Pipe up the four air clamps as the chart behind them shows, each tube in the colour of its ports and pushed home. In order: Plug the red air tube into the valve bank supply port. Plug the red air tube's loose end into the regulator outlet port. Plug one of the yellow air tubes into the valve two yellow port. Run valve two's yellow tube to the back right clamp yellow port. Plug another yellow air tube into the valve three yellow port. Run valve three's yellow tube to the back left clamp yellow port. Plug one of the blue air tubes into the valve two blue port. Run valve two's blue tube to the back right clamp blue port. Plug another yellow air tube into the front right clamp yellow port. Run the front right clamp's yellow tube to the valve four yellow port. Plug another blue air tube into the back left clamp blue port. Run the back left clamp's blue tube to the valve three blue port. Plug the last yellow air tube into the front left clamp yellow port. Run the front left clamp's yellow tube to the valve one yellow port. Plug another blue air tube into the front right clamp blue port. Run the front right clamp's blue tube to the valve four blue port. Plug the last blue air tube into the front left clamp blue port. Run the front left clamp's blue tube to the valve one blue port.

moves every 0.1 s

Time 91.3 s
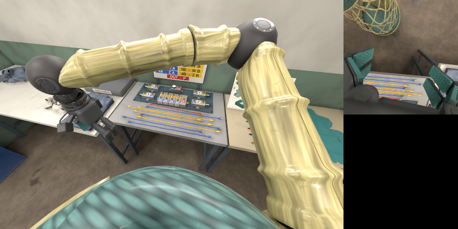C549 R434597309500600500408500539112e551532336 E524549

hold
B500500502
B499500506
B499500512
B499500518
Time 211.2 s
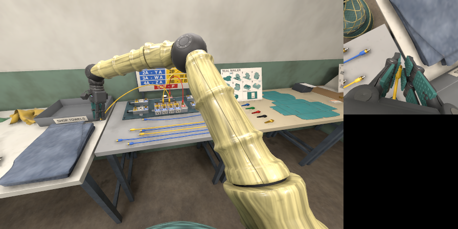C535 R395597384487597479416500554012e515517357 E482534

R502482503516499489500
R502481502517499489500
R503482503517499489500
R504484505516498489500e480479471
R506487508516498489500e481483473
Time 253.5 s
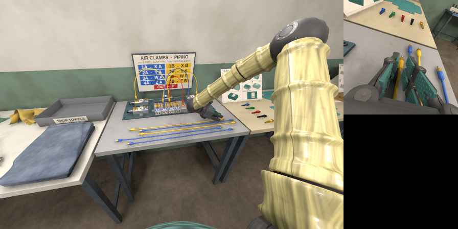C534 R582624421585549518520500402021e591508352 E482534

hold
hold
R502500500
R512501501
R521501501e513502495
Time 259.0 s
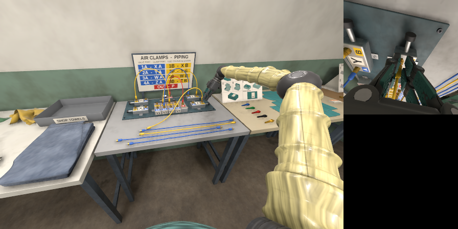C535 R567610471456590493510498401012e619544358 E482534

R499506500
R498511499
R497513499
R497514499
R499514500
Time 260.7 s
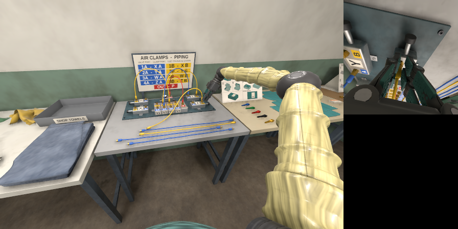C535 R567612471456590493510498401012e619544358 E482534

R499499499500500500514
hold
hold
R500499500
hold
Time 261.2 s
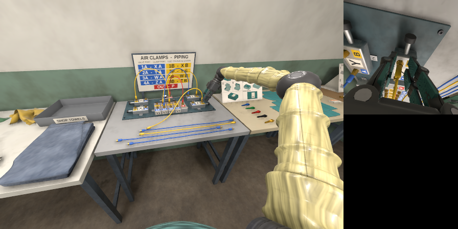C535 R567611471456590493510498401027e619544358 E482534

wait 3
R499499499
hold
hold
R502493497500508500500
R506487495500516500500
R508484493500519500500
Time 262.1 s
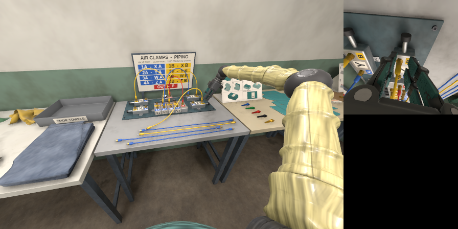C535 R569608470456590500495498400027e622541354 E482534

R507486493500519500500
R509486491500519500500
R513484488499519500500
R517481484499519499500
R521480481498519499500e523489472
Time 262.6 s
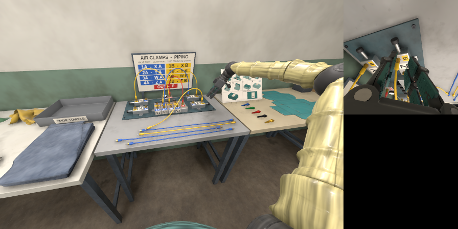C535 R576599463459590515459497409027e634533341 E482534

R526481478494517499500
R530484476490516498500
R523488473487514498500
R511492469485512498500
R492494468485512498500
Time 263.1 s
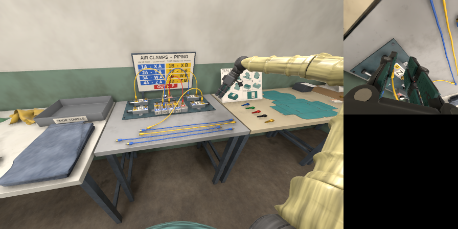C535 R587593449465593507435481427027e641528330 E482534

R475496470485512498500e491483498
R464496471484512498500e485483504
R458496473484512498500e481481507
R456497474484512498500e479481508
R457498474484511498500
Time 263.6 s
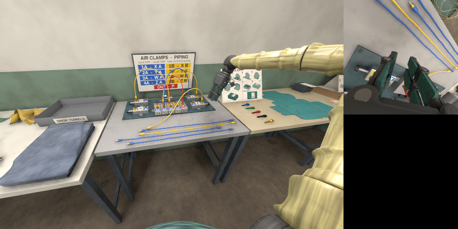C535 R568591433468594488419467452027e634518330 E482534

R458498475485511499500
R459498475485512499500
R457497474485512499500e479487507
R456496475485512499500e480489508
R457498476485512499500e479489508
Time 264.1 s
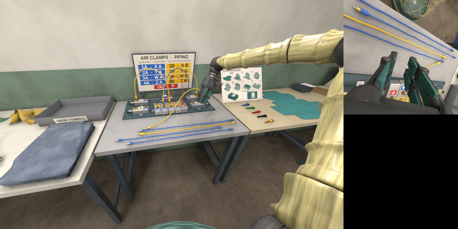C535 R546590419466589471410460482027e622509334 E482534

R458498477485512499500e478489508
R457500478485512499500e478492509
R456501481485513499500
R455505486485513499500
R454508490485512499500
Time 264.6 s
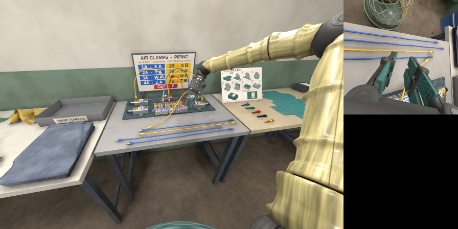C535 R522592409460580456408463515027e609504339 E482534

R453510493485512500500
R453511495485512500500
R452512496485513499500e473509522
R452512496486513499500
R453513496486513500500
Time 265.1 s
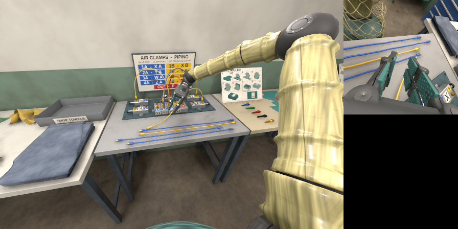C535 R497598405451568445415475545027e593506349 E482534

R453512495486513500500
R454513496485512499500
R453514496485512499500
R456518496486513499500
R462523494487512500500
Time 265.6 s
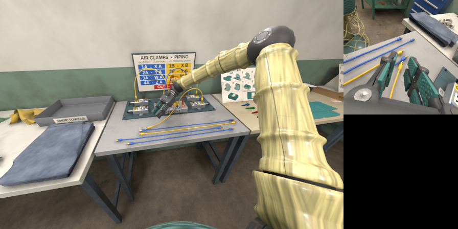C535 R473606402440554441428493569027e578512358 E482534

R472528493490510500500
R481531494492508500500
R490520496
hold
hold
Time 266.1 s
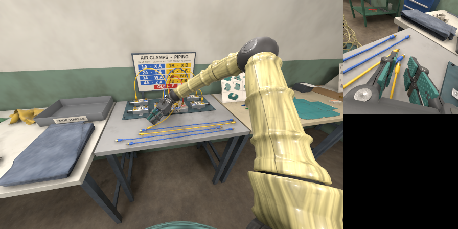C535 R467616400435549442434500575027e574519364 E482534

hold
hold
hold
R500500499
R500501500
hold
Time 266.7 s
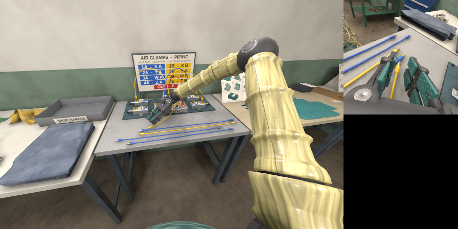C535 R467617400434549442434500575027e574519364 E482534

hold
hold
R499509498502501497486
R498517497504501494500
R498517498
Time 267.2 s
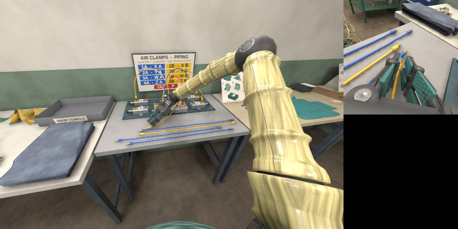C535 R466621399437554444434501576013e572518363 E482534

R499512499502500498500
hold
R500501500500500500508
hold
hold
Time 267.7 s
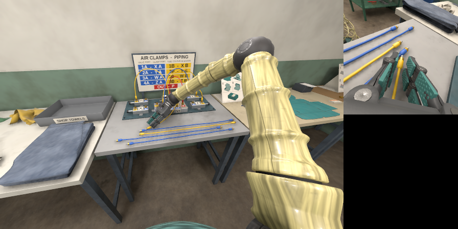C535 R466623399437554445434500575020e571519364 E482534

hold
R498501499
R491501492
R483501486
R486502489
hold
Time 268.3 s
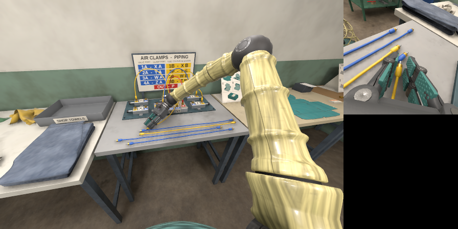C534 R462623396437555445435500576021e569518364 E482534

R499502498500500500500
hold
R499501499500500499490
R499501499499500500490
R499502499499500500490
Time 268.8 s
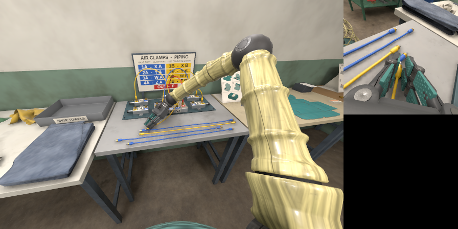C534 R462623396437555445435500576013e569517364 E482534

R499501499500500500493
R499501499500500500493
R499501499500500500494
R500499500
R499488500501500498500
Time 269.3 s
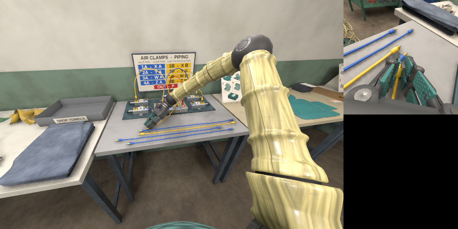C535 R462623395437555445435500576013e568517364 E482534

R499475500504499495500e496477486
R499470500508498491500e486465478
R499473500511498487500e474458472
R498477500513497485500
R499479500513496485500
